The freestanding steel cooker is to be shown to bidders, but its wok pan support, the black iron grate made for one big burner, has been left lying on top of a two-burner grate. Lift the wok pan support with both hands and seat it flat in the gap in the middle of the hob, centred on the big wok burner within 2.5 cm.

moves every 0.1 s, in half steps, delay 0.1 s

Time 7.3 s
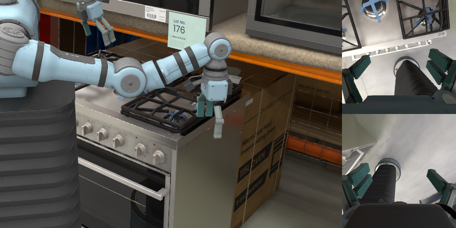C526 R531651537500600500520500402120e476612526 L437630664521596520570499429120e373568683

hold
R500502500 L500502500
R500508500e500510500 L500510500e500510500
R500520500e500520500 L500520500e500520500
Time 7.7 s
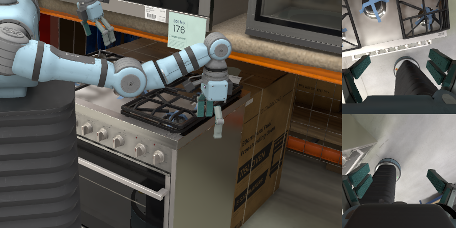C526 R531651537500600500520500402120e475612526 L437631664521596520570499429120e373569683

R500530500e500532500 L498530499e498530499
R500536500e500540500 L500536500e498538499
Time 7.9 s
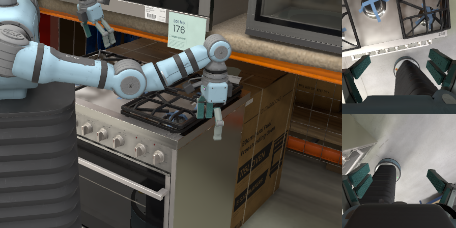C526 R531654537500600500521500402120e475615526 L437633664521596520570499429120e373572683

R500546500e500548500 L500546500e499550502
R500554500e498552499 L500554500e502560505
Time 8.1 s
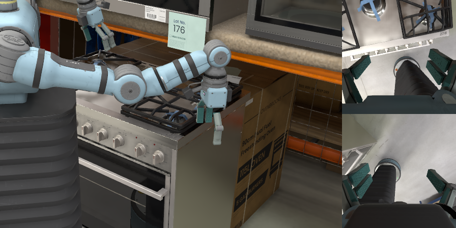C526 R531658537500600500521500402120e475620526 L437638664521596520570499429120e373577683

R500554500e498550499 L500554500e502558505
R500546500e500546500 L500546500e500546500
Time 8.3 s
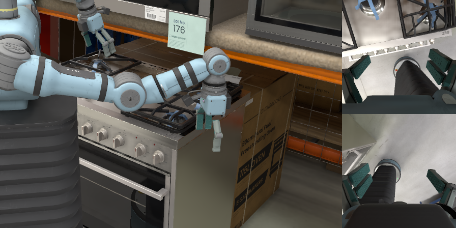C526 R531664537500600500521500402120e475626525 L437644664522596520570499429120e373584684

R500546500e500546500 L498544499e500546500
R498546499e500546500 L498544499e500548500
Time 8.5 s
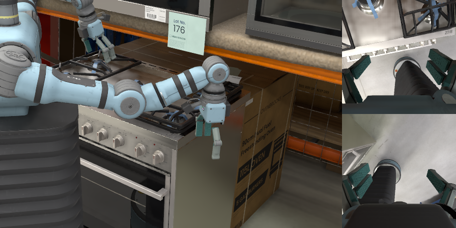C526 R531669537500600500521500402120e475631525 L437649664521596520570499429120e373588684

R498542499e500544500 L498542499e500544500
R500538500e500542500 L500540500e499536497
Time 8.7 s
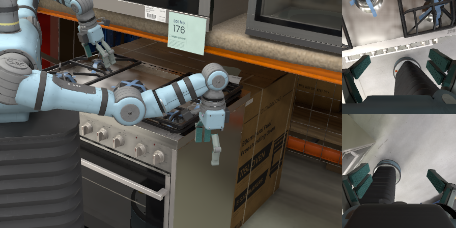C526 R531673537500600500521500402120e475633525 L437652664521596520570499429120e373591684

R500540500e500542500 L500542500e499540497
R500546500e500546500 L500546500e500546500
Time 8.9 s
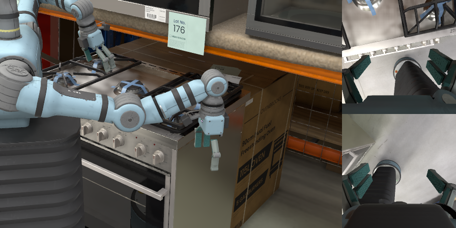C526 R531678537500600500521500402120e475640526 L437658664521596520570499429120e373597684

R500546500e500546500 L500546500e500548500
R500546500e500546500 L500546500e500546500
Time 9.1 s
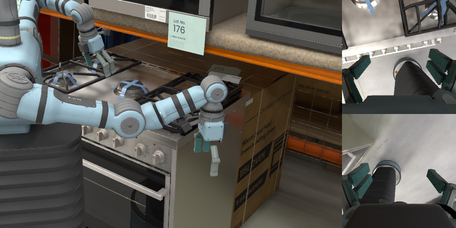C526 R531683537500600500521500402120e475644526 L437663664521596520570499429120e373602684

R500546500e500546500 L498546499e500546500
R500544500e500544500 L498542499e500542500
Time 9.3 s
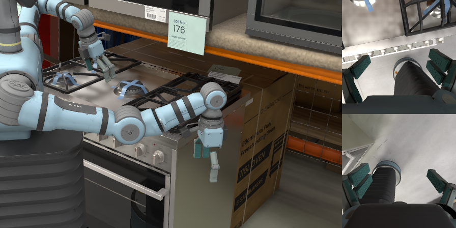C526 R531688537500600500521500402120e475649526 L437668664521596520570499429120e373607684

R498542499e500544500 L500542500e500542500
R498542499e500544500 L500542500e500542500
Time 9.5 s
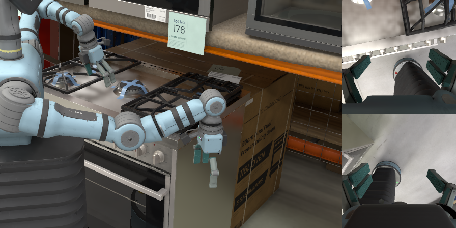C526 R531692537500600500521500402120e475654526 L437672664521596520570499429120e373611684

R500542500e500544500 L500542500e500544500
R500544500e500542500 L500544500e500544500
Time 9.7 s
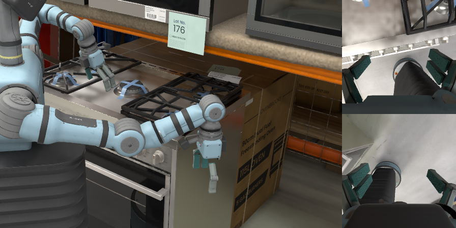C526 R531697537500600500521500402120e475658526 L437676664521596520570499429120e373616684

R500544500e500544500 L500544500e500544500
R500544500e500544500 L498544499e500544500
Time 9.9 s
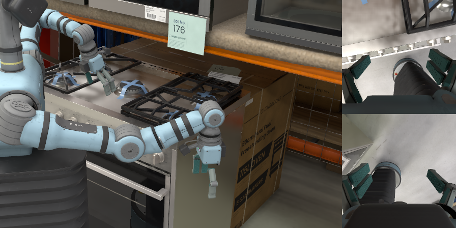C526 R531701537500600500521500402120e475663526 L437681664521596520570499429120e373620684

R500540500e500542500 L498540499e499538497
R500534500e502540501 L500534500e498528495
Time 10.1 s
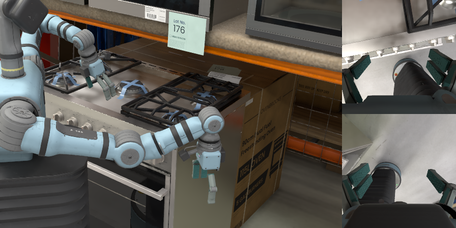C526 R531705537500600500521500402120e475665526 L437684664521596520570499429120e373623684

R501522498e502528501 L500522500e496518494
R499512497 L500512500
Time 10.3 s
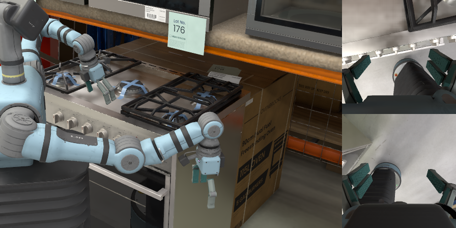C526 R531709537500600500521500402120e476671526 L437689664521596520570499429120e373627683

hold
hold
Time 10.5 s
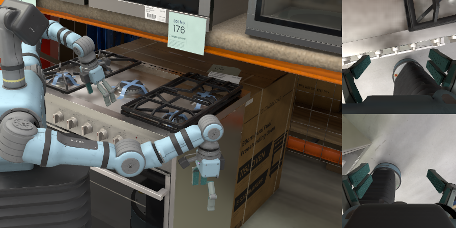C526 R531710537500600500521500402120e476671525 L437689664522596520570499429120e373627683

hold
hold
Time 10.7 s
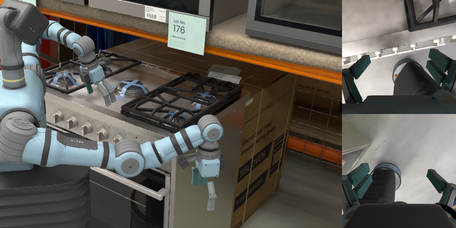C526 R531710537500600500521500402120e476671525 L437690664521596520570499429120e373627683

R500502500
L504500502501496498500
L510498511501486494500
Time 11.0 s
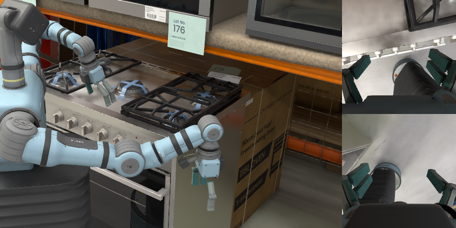C526 R531710537500600500521500402120e476671525 L437690664522596520570499429120e373627683

L519496525502472487500
L531492537502456481500
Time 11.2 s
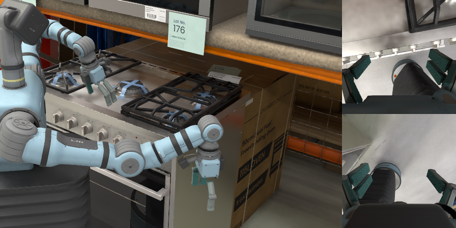C526 R531710537500600500521500402120e476671525 L438689666523595522575498434120e373627683

L539488548503444475500
L547482558505436467500
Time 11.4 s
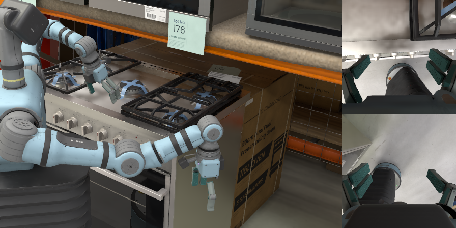C526 R531710537500600500521500402120e475671526 L441689671525593527585493448120e375622681

L557478565506432456500
L564472571505430449500
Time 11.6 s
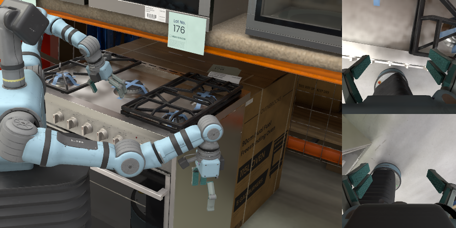C526 R531710537500600500521500402120e475671526 L447687677529589535594482470120e378618679

L571468570503432444500
L576464563500438440500
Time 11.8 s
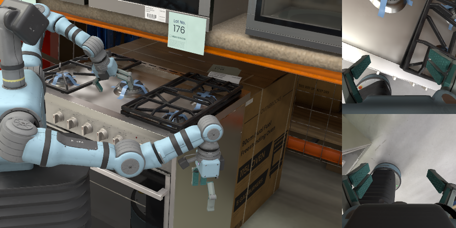C526 R531710537500600500521500402120e475671526 L453684685534583544593465494120e382613677

L579464552499448437500
L583466540495456437500
